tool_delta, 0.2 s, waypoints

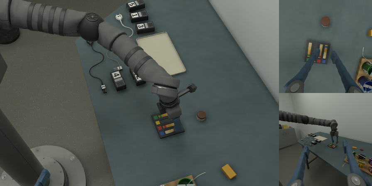R -207 846 253, 53 7 85, 84 -17 -51, 124. L 139 1046 560, 22 98 1, 31 -6 -95, 42. Camera 1113, 0 83 55, 100 0 0

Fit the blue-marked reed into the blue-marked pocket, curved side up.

R500500500 L484482443489504499520
